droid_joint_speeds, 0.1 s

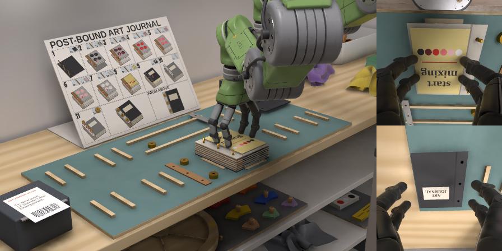R joints 16 23 26 49 139 120 34, 584 -338 84, 0 0 -100, 0 100 0, 104, tips 18 -60 146, 18 60 146, -18 60 147, -18 -60 146. L joints -34 -23 63 57 40 -119 -16, 393 -15 61, 0 0 -100, 0 100 0, 67, tips 18 40 147, 18 -43 147, -18 -42 147, -18 43 147. Torso joints 769. Base. Camera -495 939 626, 69 -62 -38, -67 -74 -2

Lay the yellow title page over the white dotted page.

[0.00, 0.00, 0.00, 0.00, 0.00, 0.00, 0.00, 0.18, 0.000, 0.000, 0.000, 0.000, 0.000, 0.000, 0.000, 0.000, 0.000, 0.000, 0.000, 0.000, 0.00, -0.02, 0.03, 0.01, 0.02, -0.03, 0.02, 0.59, 0.000, 0.059, 0.019, 0.000, -0.070, 0.020, 0.000, -0.070, 0.020, 0.000, 0.069, 0.020, 0.000, 0.000, 0.000, 0.00]
